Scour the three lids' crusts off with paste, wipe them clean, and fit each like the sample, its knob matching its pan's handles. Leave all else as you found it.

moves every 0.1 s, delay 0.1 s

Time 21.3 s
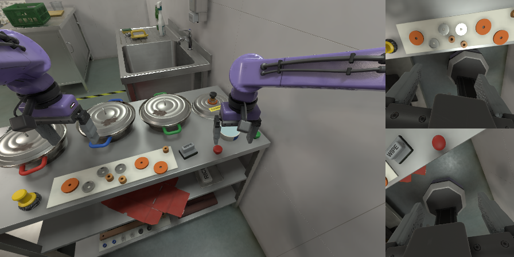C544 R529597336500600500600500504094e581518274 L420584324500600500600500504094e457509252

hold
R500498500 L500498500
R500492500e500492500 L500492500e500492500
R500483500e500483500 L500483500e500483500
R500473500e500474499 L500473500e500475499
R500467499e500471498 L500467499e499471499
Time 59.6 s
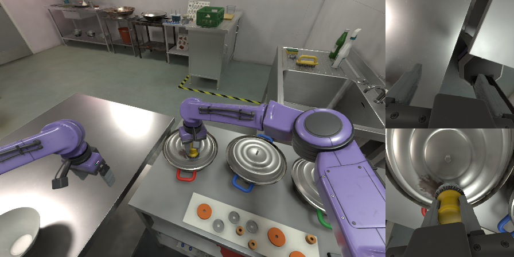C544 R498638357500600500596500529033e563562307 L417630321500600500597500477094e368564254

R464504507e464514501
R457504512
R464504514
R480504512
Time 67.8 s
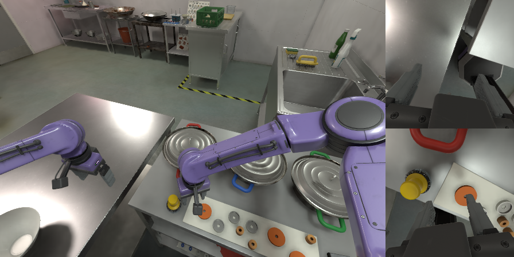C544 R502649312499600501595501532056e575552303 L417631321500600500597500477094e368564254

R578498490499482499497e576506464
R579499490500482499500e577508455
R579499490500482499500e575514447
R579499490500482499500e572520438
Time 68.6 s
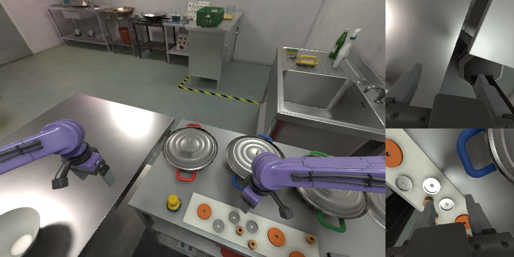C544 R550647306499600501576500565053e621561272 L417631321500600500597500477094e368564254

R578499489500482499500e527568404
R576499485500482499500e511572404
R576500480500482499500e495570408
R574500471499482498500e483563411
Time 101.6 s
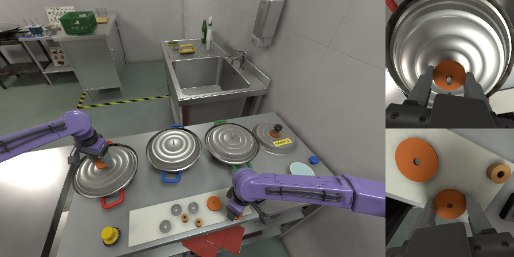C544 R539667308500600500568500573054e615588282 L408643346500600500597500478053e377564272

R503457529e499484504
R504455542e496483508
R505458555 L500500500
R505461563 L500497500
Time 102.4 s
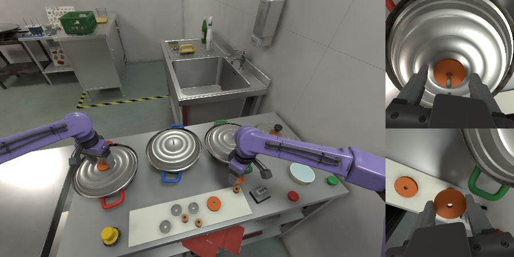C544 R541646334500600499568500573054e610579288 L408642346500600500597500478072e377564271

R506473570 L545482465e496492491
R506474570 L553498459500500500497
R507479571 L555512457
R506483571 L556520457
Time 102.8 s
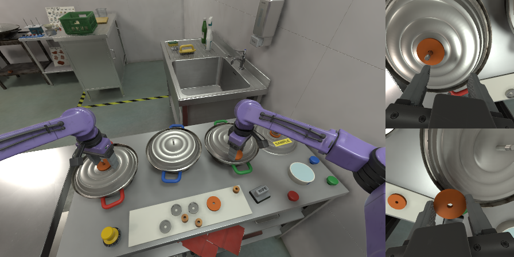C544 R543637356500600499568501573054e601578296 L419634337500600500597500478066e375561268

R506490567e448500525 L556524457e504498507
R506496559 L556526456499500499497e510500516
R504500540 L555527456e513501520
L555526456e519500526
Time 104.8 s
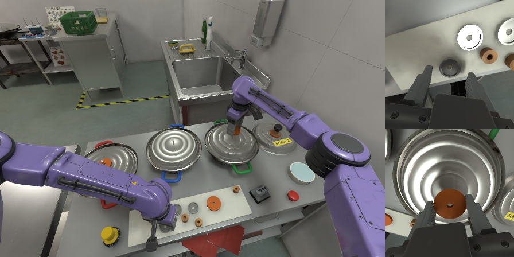C544 R545634383500600500568500573054e579577306 L473661295500600500598500478059e401563294

R500518500 L500516500
R500523499 L500509500500500500460
R500525499 L500504500500501500460
R500524500e498515499 L500501500500500500460
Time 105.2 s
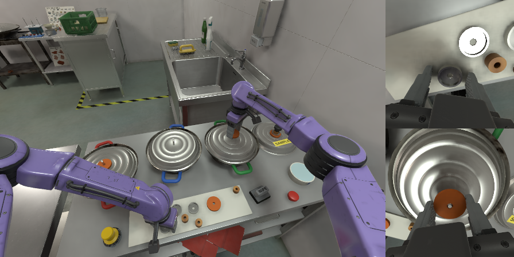C544 R545639383500600500568500573054e579579306 L473667295500600500598500478049e402568296

R500518500e499511499 L500501500500500500490
R500511500500500500519 L499498500500500500490
L495486503500500500490
L489473508
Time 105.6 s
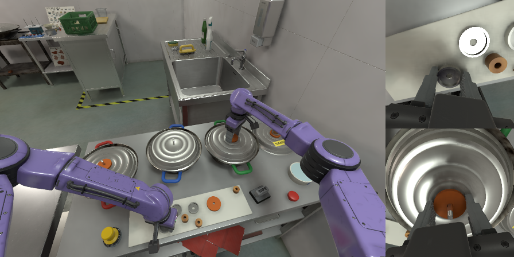C544 R545645383500600500568500573064e578583306 L473668295500600500597500478041e402568296

L476465518e469480477
R500496500 L464465528e462483470
R499482499 L454468535e457489464
R497466496500501500500 L449471539e460493463
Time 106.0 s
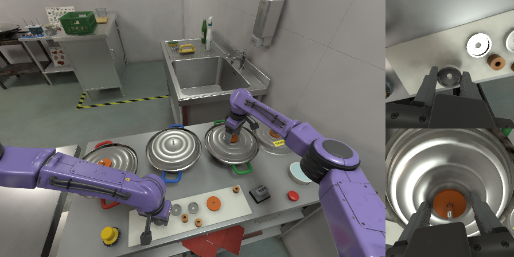C544 R545645383500600500568500573073e578582306 L467659300500600500597500478041e395562290

R488461482500505500497 L448473540
R478467465500510500500 L447474540
R469483449500514500500e532487490 L448473540
R464499441499517500497e528493490 L447473540
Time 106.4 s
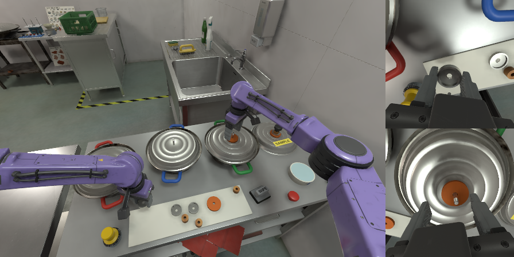C544 R543635379500600500571500571070e583577305 L452650312500600500597500478041e383560278

R461512438499518501500e522499492 L447474540
R460521438499518501500e516501493 L447474540
R461525438499517501500e509501497 L447474540
R461527438499517500497e504503498 L447474540
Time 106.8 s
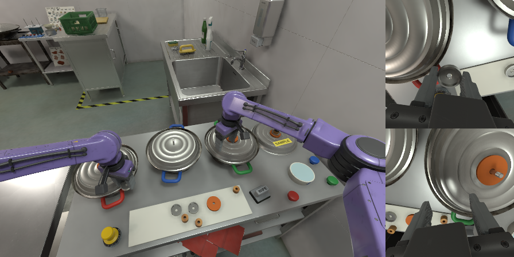C544 R531636361500600501582499557067e591576302 L436642324500600500597500478041e377560271

R461527438499518500500e500503500 L447476540
R461527439499518500500e494503503 L447480540
R461527439499518501500e489503505 L450486538
R462527440499518501496e486506506 L456493533
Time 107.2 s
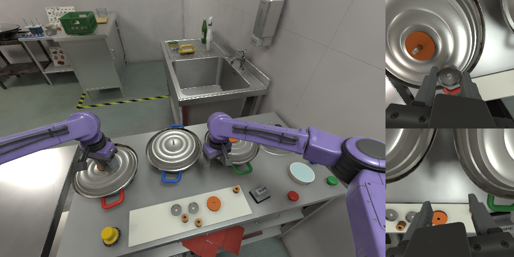C544 R519645342501600501592499540064e591577302 L419634337500600500597500478041e375560268

R462527440499518501500e480507508 L470497523
R463527440499517500500e477508509
R465525444500516500500e475508509
R470521452500514500500 L499500501
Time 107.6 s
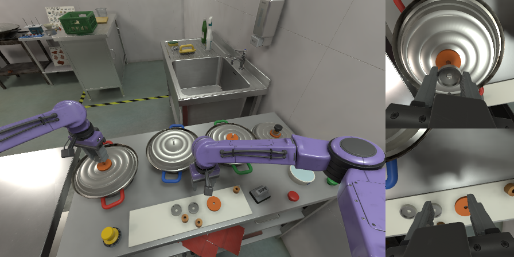C544 R507653323500600500598500522060e586578304 L408632346500600500597500478041e376561270

R480514467
R489507482500505501500
hold
hold
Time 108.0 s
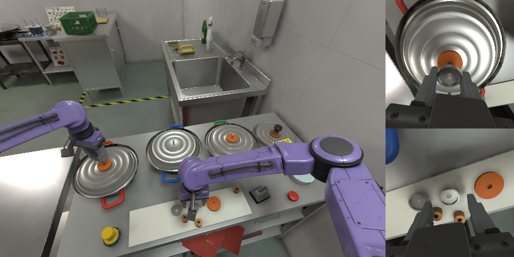C544 R499659311501600500600499510060e580580306 L408633346500600500597500478041e376561270

hold
R500500500
R500506500 L500502500
R500517500 L500506500
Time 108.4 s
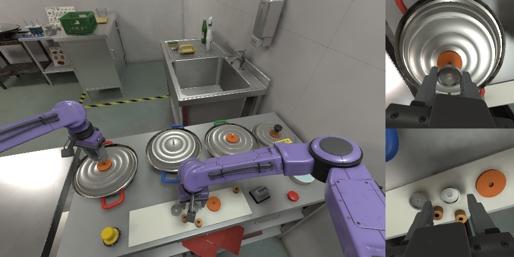C544 R499659311500600500600500509060e579580306 L408633346500600500597500478041e376561270

R501524500 L501510500
R501525500e498517499 L501512500
R501520501e498514499 L501515500
R501513500 L500518500
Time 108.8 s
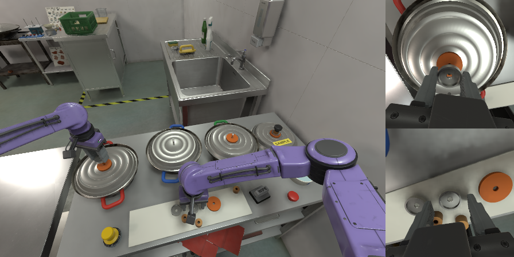C544 R499665311500600500600500509060e579583306 L408635346500600500597500478041e376561270

R500506500500500500460 L500520500
R500502500500500500460 L500520500
R500500500500500500460 L500516500
R500500501500500500490 L500511500
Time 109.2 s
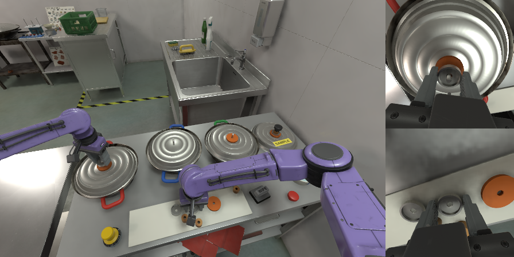C544 R499668311500600500600500509041e578585306 L408641346500600500597500478041e377563272

R502491503500500500490 L500506500500500500517
R505477507500500500490 L500502499
R512466518e513480498
R521463532e521480495
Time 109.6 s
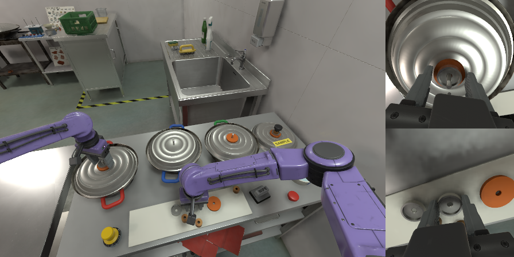C544 R499666312500600500600500509041e579584306 L408644346500600500597500478058e377564272

R529466545e526486492 L502490499
R534470553e525488491 L504475499e498495495
R537473556e522489492 L514467493500499500497
R537474557e518490493 L531470484500497500500
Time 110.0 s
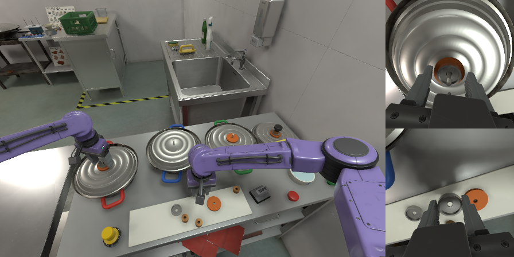C544 R507655323500600500600500509041e586578304 L408641346500600500597500478058e377563272

R537473557e514490493 L546482475500495500500
R537473557e509493496 L557496470500494500500
R538474557e506493497 L560508468500493500496
R538475558e502495499 L562516467499493499500
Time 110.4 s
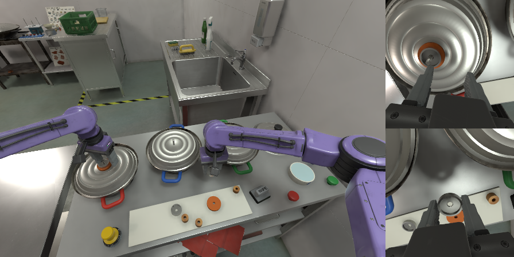C544 R518646341500600500600500510041e591575302 L419634340500600500598500482055e377560270

R537475558e496495502 L561520467499494499497
R537474557e492495504 L561522467499494499500
R537475557e487495506 L561522467500494500500
R538477558e482498508 L561522467500493500500
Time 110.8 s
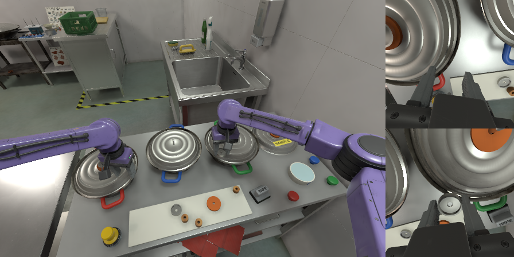C544 R530639359500600499600500510041e590574302 L438639330500600500599500489048e381558275

R536483556e476501510 L561521467500493499495
R533490552 L561521467500493499500
R525496540 L561522467500494499500
R515499524 L561522467500494499500e546500533
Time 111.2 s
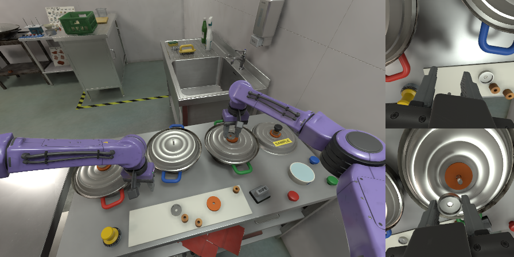C544 R541633377499600499600501509041e584573305 L457646320500600500600500496043e390556284

R508500511 L561522467500494499495e551505533
L561522467500493499500e554508531
L558521469500494499500e555508527
L553520472500494499500e552508522
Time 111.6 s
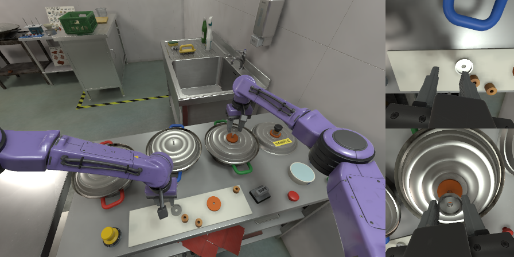C544 R545632383500600500600500510041e580574306 L476653309499600500600501503038e405556294

L541515479e542507515
L525509487e526506509
hold
hold
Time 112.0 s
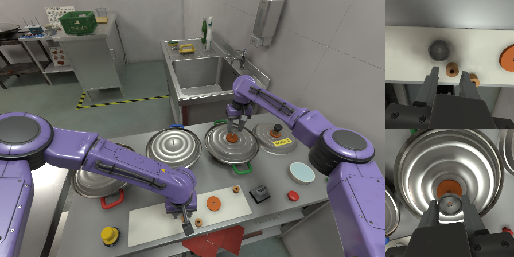C544 R545632383500600500600500509041e579574306 L490658302500600500600500508038e419558300

hold
L500500500
R500501500 L501500500500499500500
R499505500 L500501500500496500500
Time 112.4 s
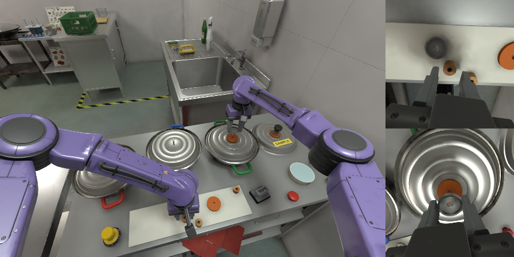C544 R546633383500600500600500509041e580574306 L491659301500600500600500508038e420559301

R499509499 L500503500500494500504
R499513499 L499504501500492500500
R499514499 L499506501500491500500
R500516500 L499510501
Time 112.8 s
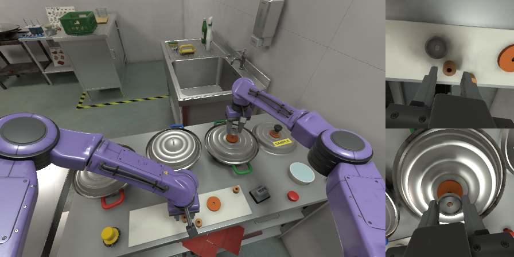C544 R545635383500600500600500509041e579575306 L491660301500600500599500513042e421559301

R500518500e499511500 L500515500
R500520500 L500517500
R500519500 L500515499
R500513500 L500510500
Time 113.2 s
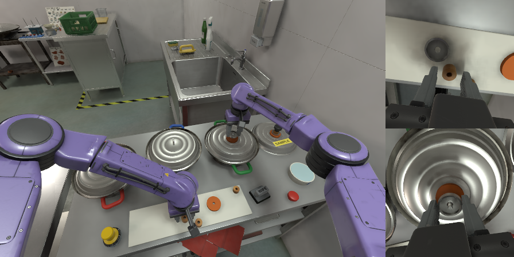C544 R545640383500600500600500509041e579577306 L491663302500600500598500519042e422560301

R500508500 L500506500
hold
hold
hold
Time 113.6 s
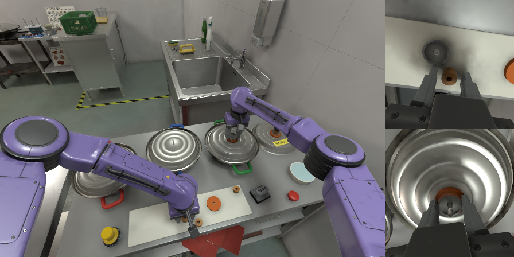C544 R545644383500600500600500509041e579579306 L491666302500600500598500519042e423562302

R500500500500500500517 L500500500500500500460
L500500500500500500460
L500499500500500500462
hold
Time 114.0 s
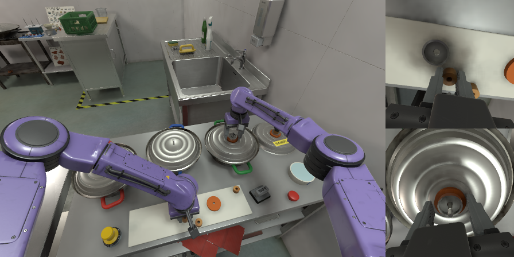C544 R545644383500600500600500509058e579579306 L491666302500600500598500519024e423562302

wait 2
R500497499 L498497501
R500482497 L492484504e487491495
R499468491500500500496 L483471508e475484490
R499465473 L467464517e459480483
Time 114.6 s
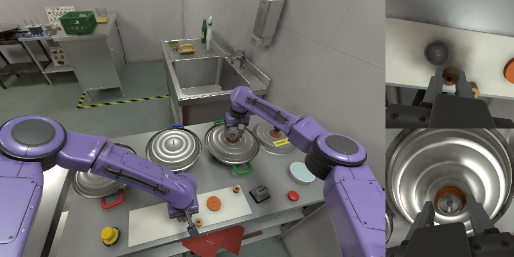C544 R545641382500600500600500509058e579578306 L490664302500600500598500519024e422561301

R498474453500500500497 L452466524e447482477
R498492436e556490474 L441471530e442488472
R499507428499500500497e554497471 L436474533e442492468
R499518426e549502471 L434476534e446496466
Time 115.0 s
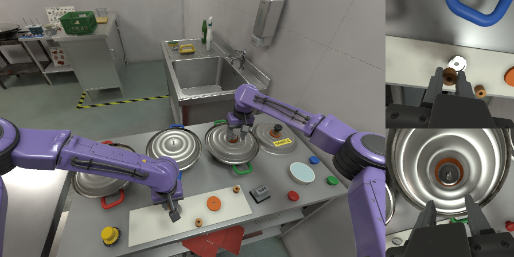C544 R545634369500600501600500510048e591573302 L476653310501600500598499519024e408556296

R499524426499500500496e542505471 L434476535e451498465
R498528426e537507472 L433476535e456499464
R498529428e532508473 L433477535e461502465
R498529433e526509476 L433477535e467505468
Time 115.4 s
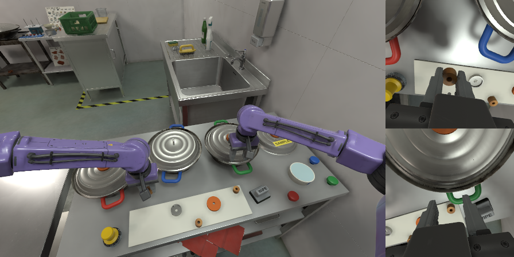C544 R544641347500600501600500510044e606574292 L456646321501600500598499519024e391555285

R498525443e521507480 L433476535
R499518460e513505487 L433476535
R499510478499501500497e508504492 L433476535
R500504491499500500497e503502497 L432477535
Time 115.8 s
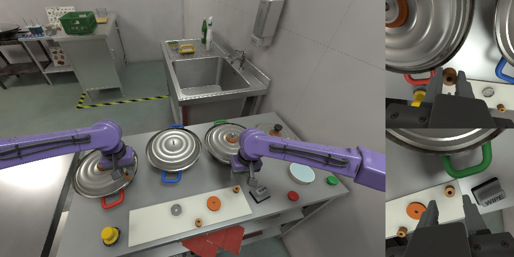C544 R544648330500600501600500510044e613576286 L435638332501600500598499519024e381556275

L433479535
L437483533
L445488529
L462494520
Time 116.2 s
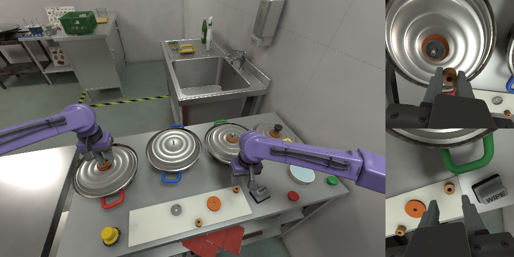C544 R544649328500600500600500510041e614577285 L415632342501600500598499519024e377557270

hold
L492499504
R500500500
hold
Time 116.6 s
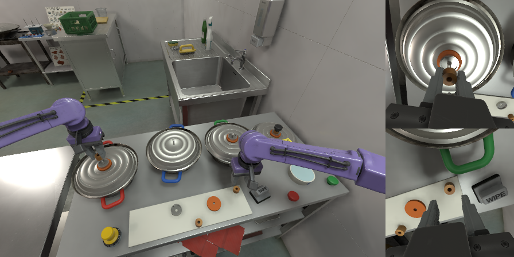C544 R544649328500600500600500510041e614577285 L408631346500600500598500519024e377558270

hold
R500513501 L500505500
R500526501 L499510500
R501538501 L499513500
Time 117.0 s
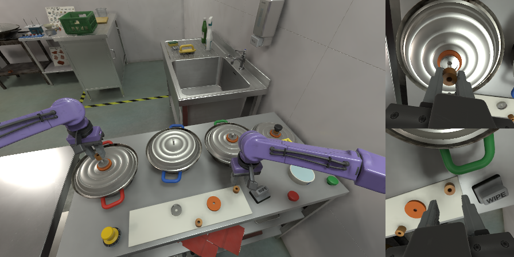C544 R544650329500600500600500510041e613577285 L408631346500600500598500519024e377558270

R501540500 L500514501
R501536500e497515502 L500516500
R500528500e498514501 L500518500
R500519500 L500518500
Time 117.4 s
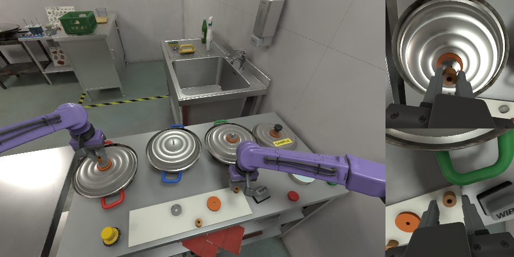C544 R544662329500600500600500510041e612581286 L407636346500600500598500519024e377559271

R500510500500500500460 L500516500
L500512500
L500507500500500500517
hold
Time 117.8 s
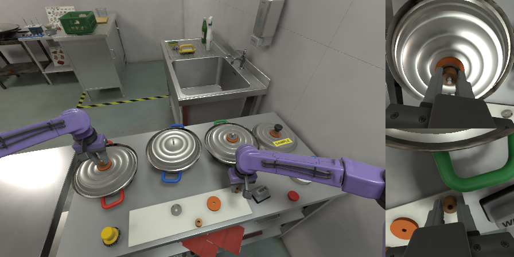C544 R544666329500600500600500510025e611583287 L407641346500600500598500519026e378560272

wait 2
R500498500
R500484500
R500467501 L500498500
R500450506e505479497 L500489499
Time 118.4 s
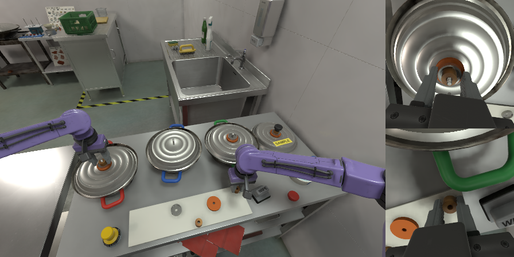C544 R544665329500600500600500510025e611583287 L407641346500600500598500519041e378561272

R500443514e502478500 L500478499e497496494
R500448531e494482508 L500471499
R501458547e485487516 L500469500
R501468560 L500478500
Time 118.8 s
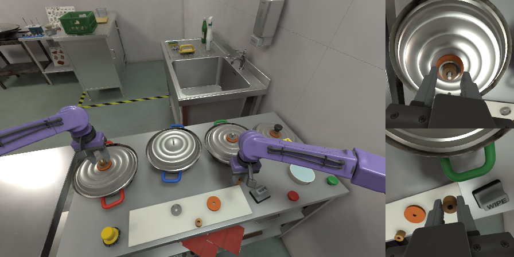C544 R544649333500600500600500510025e612577286 L407636346500600500598500519041e377560271

R501472567
R501474569
R501474569e463496526 L500499500
R501475569
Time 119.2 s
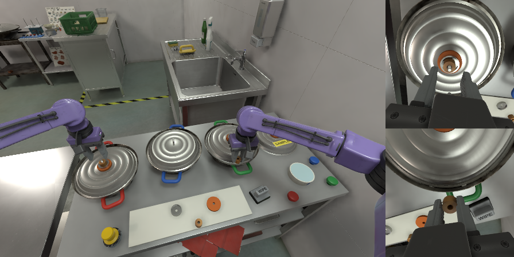C544 R544640352500600499600500510025e604574294 L407632346500600500598500519041e377558270

R502478568
R502484564
R502489557
R501495539
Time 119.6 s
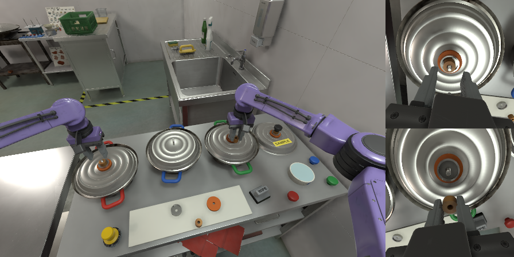C544 R545633373500600498600500510025e589573302 L407631346500600500598500519041e377558270

hold
hold
hold
hold
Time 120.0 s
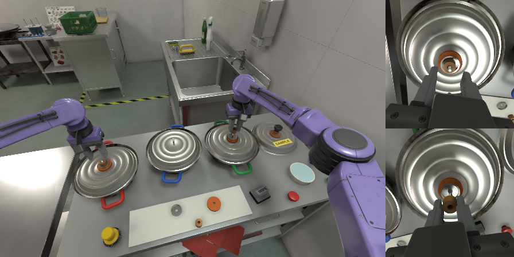C544 R545631382500600499600500510025e579573306 L408631346500600500598500519041e377558270

R500500500
R500501500 L508501498500500500503
R501502501 L524503493
R501504501 L543505488
